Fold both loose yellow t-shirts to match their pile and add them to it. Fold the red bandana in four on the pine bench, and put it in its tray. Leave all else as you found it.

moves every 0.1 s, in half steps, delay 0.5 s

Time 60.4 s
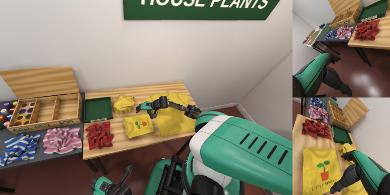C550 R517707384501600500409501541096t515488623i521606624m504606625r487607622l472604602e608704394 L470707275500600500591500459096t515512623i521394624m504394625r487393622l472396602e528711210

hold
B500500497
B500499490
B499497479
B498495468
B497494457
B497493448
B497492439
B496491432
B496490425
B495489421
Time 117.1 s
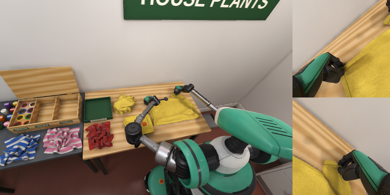C550 R598739467500600500475500597000t517547621i523559626m504555624r488552622l473554609e662693380 L533738430500600500525500403000t517452620i522440626m504446624r488448622l472446609e499674332

R503462486e517492504 L501482493
R506462483502500499500e523494504 L503482490502500499500i496521491
R506462478504500500500 L504482490504500500500t501479489
R507460469505500502500 L503484486505500502500m501507497
R508458462505500502500 L506484483507500501500
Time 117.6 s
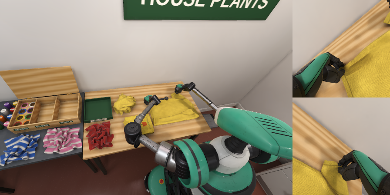C550 R598732465500600500475500597000t517547621i523559626m504555624r488552622l473554609e663692380 L534735430500600500525500403000t518452620i523440626m504446624r488449622l472446609e499673331

R511458459507500501500 L505486481507500501500i501523491
R513460458 L505488481505500502500
R508474471503500501500 L504492488503500501500r500501500
L502496495
Lm500508496l500501500
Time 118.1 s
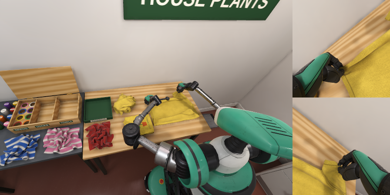C550 R600723460499600503475497597000t517547621i523559626m504555624r488552622l473554609e669692380 L534731427499600503525503403000t516452620i518439626m504446624r488449622l472447609e497672329

R500500500
hold
hold
hold
hold
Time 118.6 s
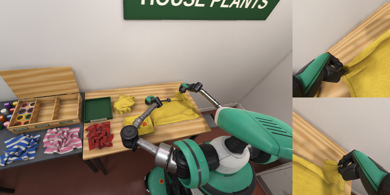C550 R602716453498600507475493597000t517547621i523559626m504555624r488552622l473554609e676694378 L535729424498600506525507403000t518452620i520439627m504446625r488450622l472447609e495671326

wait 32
R507490480502498499500 L503496492503500501500
R510484461504498500500 L505494485505502502500
R513482452505498502500 L505494481507502501500e489492483
R513484452505498502500 L505496481507502501500
R514488454503496501500 L503496481505502502500
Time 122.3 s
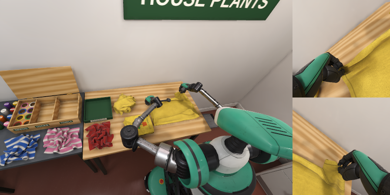C550 R602716453498600507475493597000t517547621i523559626m504555624r488552622l473554609e676694378 L535729424499600506525506403000t518452620i520439627m503447624r488450622l472448609e495671326

R513494456503496501500 L504498483505504502500
R513496456504498500500 L504498483505504502500
R510498455504498500500 L504500483506502500500
R513500456504498500500e532502483 L506500483506502500500
R513506456504496500500 L505502485507502501500
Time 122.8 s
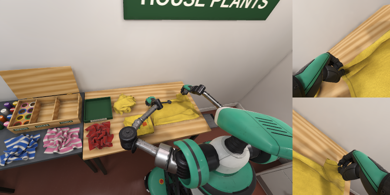C550 R604713445497599510474489596000t517547621i523559626m504555624r488552622l473554609e682696375 L536728421497599511524511404000t518452620i520439627m503447624r488450622l472448609e493670323

R512512454505496502500 L505502485508502503500
R511518452503496503500 L505506485507502501500
R512522454503498503500 L504508483507502501500
R513524456505498502500 L502508484507502501500
R511528459504496500500 L503508486507502501500
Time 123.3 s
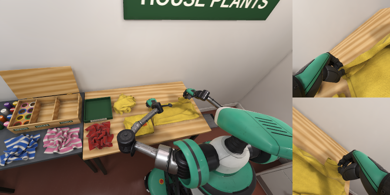C550 R607712434496599514472485595000t517547621i523559626m504555624r488552622l473554609e689698371 L537728417497599516521516404000t518452620i520439627m503447624r488450622l472448609e491671318

R510530461504496500500 L504508488507502501500
R508530467505496502500 L504508488508502503500
R508528471505498502500 L504508488508502503500
R507526475504498500500 L503508490507502501500
R506526478 L501508493504502500500
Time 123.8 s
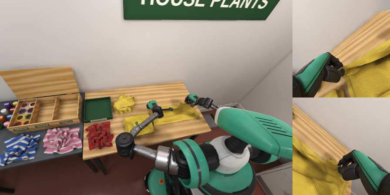C550 R610716422494598519470480593000t517547621i523559626m504555624r488552622l473554609e698700364 L538729413496597522520523405000t518452620i520439627m503447624r488450622l472448609e489672314

R505526481503498501500 L501510493504502500500
R504524483 L501510493
R505526485 L501508493504502500500
R503526486503498501500e513498488 L501508493
R504528488 L502510495503502501500
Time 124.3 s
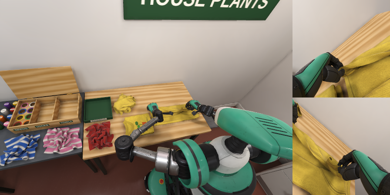C550 R612723414492597523467476591000t517547621i523559626m504555624r488552622l473554609e704701356 L538731411494596529518529406000t518452620i520439627m503447624r488450622l472448609e489673311

R503526492 L501508497503500501500
R503518497 L501506497
L499502498502500499500
R499500498
hold
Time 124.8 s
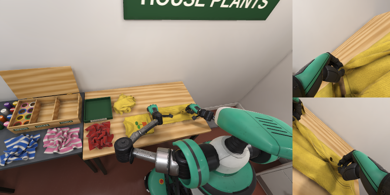C550 R613730410491597524466474591000t517547621i523559626m504555624r488552622l473554609e708701352 L539734409495595532516533407000t518452620i520439627m503447624r488450622l472448609e488674309

hold
hold
hold
hold
hold
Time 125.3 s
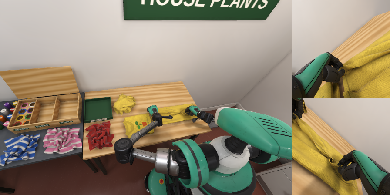C550 R613734409491596525466473590000t517547621i523559626m504555624r488552622l473554609e709701351 L539735409495594534516534407000t518452620i520439627m503447624r488450622l472448609e488675308

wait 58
R500500504 L501500502
R497500510503500501500 L500500504
R496498512 L498500505
R496498512500500500500 L496498506
R497498514 L496498506
R497498514 L497500508
R496498512m500493497 L498500505
R497498510 L498500505
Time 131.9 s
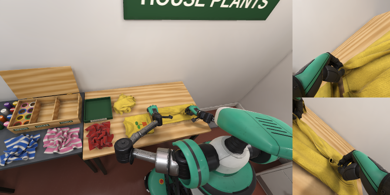C550 R613734410490596526466472590000t517547621i523559626m504555624r488552622l473554609e708702351 L539735409495594534516534407000t517451620i520439627m503447624r488450622l472448609e489675309

R499500507i497480492
hold
hold
hold
Rr500499500
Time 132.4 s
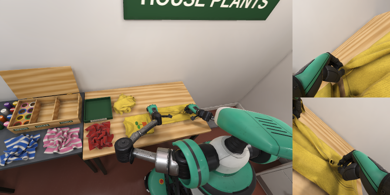C550 R612733413491596525466473590000t517547621i523559626m504554624r488552622l473554609e707702352 L538735411495594534516534407000t518451620i520439627m503447624r488450622l472448609e489675309

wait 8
Lt502479489
hold
Li500524490
hold
Lr500501500
Lt499479488i490521491m501506497l500501500
Lt501482490i489518493
Lm501505498
Li496522491
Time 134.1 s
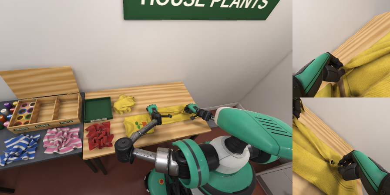C550 R612734414491596525466473590000t517547621i523559626m503554624r488551622l473554609e706702353 L538735411495594534516534407000t519451621i522439627m503447624r488450622l472448609e489675310

hold
Li497524490r500501500
hold
Rt502521489r500501500 L500498500498500501500t505486492i497523491
R500498500497500499500t500511495i498486495m501497499r500503500l500502500 L500498500496500500500t503496498i498517494m501501500r500497500l500497500
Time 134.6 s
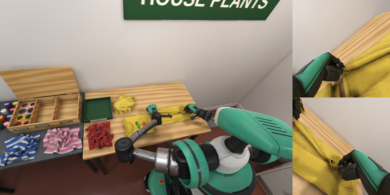C550 R612734414491596525466473590000t517547621i523559626m503554624r488551622l473554609e706702353 L538735411495594534516534407000t514445619i522440627m504450623r488451622l472449609e489675310

R499498498495500498500t499495502i498495498m501503501r500507500l500505500 L500498500493500499500t502511504i499507497m500495501r500493500l500493500
R499500498495500498500t498488503i499500499m500505501r500508500 L499500498493500499500t501519506i502503498m500491502r500493500l500490500
R501500497495500498500t498485503i499501499m500507501r500508500l500506500 L501498497493500499500t500520506i499504498m500492502r500492500l501494500
R503500497495500498500t499485503i499504500m500507501r500506500l500506500 L502498495491500499500t500524505i499500498m500491502r500492500l500493500
R502498495495500498500t499488501i500504500l500506500 L502498495491500499500t500512501i499499499l500496500
R501500493495500498500t499489501i500504500m500504500r500504500l500506500 L502500495491500499500i500494500m500494500r500493500l500493500
R501500493495500498500t499491500i500504500m500503500r500504500l500505500 L502498495492500497500t500499499i500496500r500497500l500497500
R501500493495500498500t500497500i500504500m500503500r500504500l500505500 L501498493492500497500t500501500i500493500m500492500r500495500l500495500
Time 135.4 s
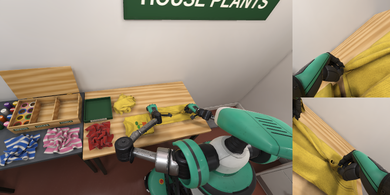C550 R612733414492597523466475591000t516543622i521558625m504556625r488557622l473557609e706702353 L538735411495595530516530406000t515450620i522439627m504448623r488446622l472443609e489675310

R501498493495500498500i500505500m500504500r500505500l500505500 L501498493491500499500i500494500m500495500l500496500
R501498493495500498500t501502500m500504500 L501500493491500499500t500504500i500493500m500495500r500495500l500495500e499488507
R501498493495500498500t501499500i500505501m500505500r500505500l500504500 L503498492491500499500t500504500i500494500m500497500r500496500l500496500
R501500493496500500500i500503500l500503500 L503498490493500499500t500505500m500496500r500495500l500495500
R503500490495500498500i500503500m500503500r500503500l500503500 L504498490493500499500t500504500i500499500
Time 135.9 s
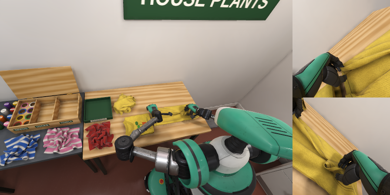C550 R613734412493598519466480592025t514524625i521564625m504564625r488564622l473566609e705702354 L538735409496597523516523404020t515472625i521437625m504437625r488436622l472434609e489674311

R504500488495498498500 L504498488493502499500
R504496483495496498500t500499500 L505496485493502499500
R506494483495494498500 L506496483496504500500
R507494480493494499500l500501500 L507494480496504500500r500499500
R508494482493494499500 L509494479496504500500
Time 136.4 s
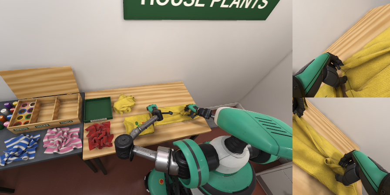C550 R613733410495599514465485593032t515523625i521570626m504570626r488571622l473572609e705702355 L539735407497599516516516403031t515475624i521428625m504430625r488430622l472428609e488672312

R506492483495496498500 L509492479495504498500
R504490488494496496500 L510492481495504498500
R503488492494492496500 L509490484496506500500
R504486499495486498500 L510486487496510500500
R507482501497484499500e518472508 L511482489496514500500
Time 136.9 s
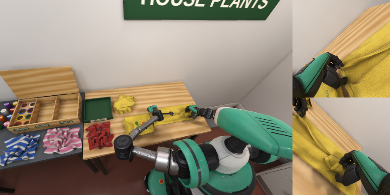C550 R614733406496599509462490592035t515522625i521572625m504572626r488572622l473574609e707700355 L540734403498599511514511402035t515478624i521428625m504428625r488428622l472426609e488670311

R510474504497482499500e521468509 L511476491496516500500
R513470506497480499500 L514470492496516500500
R514464509497480499500 L517466495496518500500
R515460511497480499500 L520460496496518500500
R517456515499480498500 L520456496496516500500
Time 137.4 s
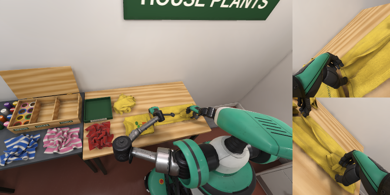C550 R615730403498600504456496589035t515522625i521572625m504572626r488572622l473575609e708698355 L543732398500600507509507401035t515478624i521428625m504428625r488427622l472426609e487669309

R517454517497480499500 L521452498496516501500
R519450520497480499500 L523450499496516501500
R516456519497484499500 L522454500496514500500
R509474511 L513474499497508499500
hold
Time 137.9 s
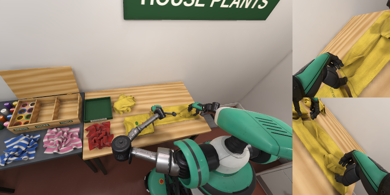C550 R619722405499600502441498581035t515522625i521572625m504572626r488572622l473575609e713690357 L546724396500600503494503400035t515478624i521428625m504428625r488427622l472426609e486665308

hold
hold
L500498500
R502500499
R502500499500498500500
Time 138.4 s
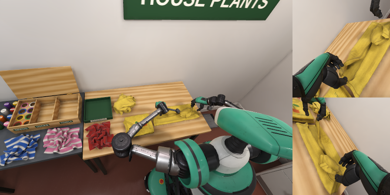C550 R622712409500600500430500571035t515522625i521572625m504572626r488572622l473575609e716684359 L551714396500600500482500402035t515478624i521428625m504428625r488427622l472426609e486662310

L492500507500498500500t500502500i500498500m500498500r500498500l500497500
L478502522498492501500
L470504532497486499500t500504500i500496500m500496500r500496500l500496500e503496514
L468506534497482499500e504496516
L471506531498482501500t500504500i500497500m500496500r500497500l500497500
L472506526498484501500i500498500r500498500
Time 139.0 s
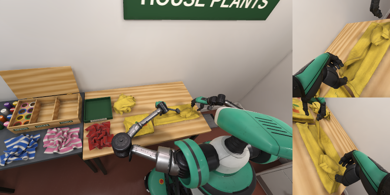C550 R623712409500600500430500571035t515522625i521572625m504572626r488572622l473575609e716684359 L551714396500600500482500402035t515478624i521428625m504428625r488427622l472426609e486662310

L476506520498484501500t500504500i500497500m500496500r500497500l500496500
L479508517498484501500
L482508514498484501500t500504500i500496500m500496500r500496500l501496500
L484508513498484501500
L489508509498482501500t501504500i500496500m500497500r500496500l500497500
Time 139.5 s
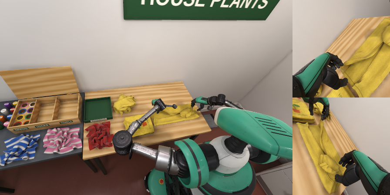C550 R623712409500600500430500571035t515522625i521572625m504572626r488572622l473575609e716684359 L545715403500600498494498400043t515482624i521424625m504424625r488423622l472421609e487662313

L493510505498482501500
L498512501497484499500t500505500i500496500m500496500r500496500l500496500
L501512497500488500500t500504500
L501512493500488500500t500504500i500496500m500495500r500496500l500496499
L503514486500490500500t500504500i500496500m500496500r500496500l500497499
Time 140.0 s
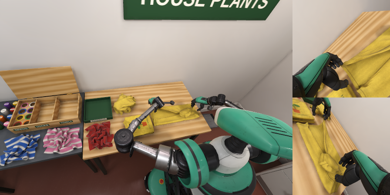C550 R623712409500600500430500571035t515522625i521572625m504572626r488572622l473575609e716684359 L539717407501600496507496400053t514487624i521419625m504419625r488419622l473416609e488663316

L506516483500490500500t500504500i500495500m500495500r500495500l500496499
L507518480500488500500t500505500i500496500m500496500r500495500l500496499
L507516480500488500500t500504500i499496500m500496500r500496500l500497499
L506516478500490500500t500505500i499496500m501496500r500496500l500497499
L506516478500492500500t500505500i500496500m501495500r500496500l500497499
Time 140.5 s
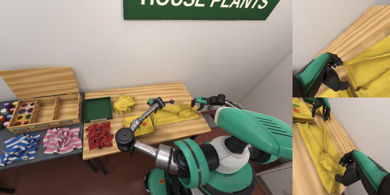C550 R623712409500600500430500571035t515522625i521572625m504572626r488572622l473575609e716684359 L539720407501600495521495402063t515492624i521414625m504414625r488414622l472411609e489664318

L509516479500494500500t500505500i500496500m500495500r500496500l500497498
L509516479500494500500t500504500i500495500m500495500r500495500l500496498
L508516477t500504500i500496500m500496500r500496500l500496498e499498496
L506516478500496500500t500504500i500495500m500495500r500495500l500494497
L508514477500496500500t500503500
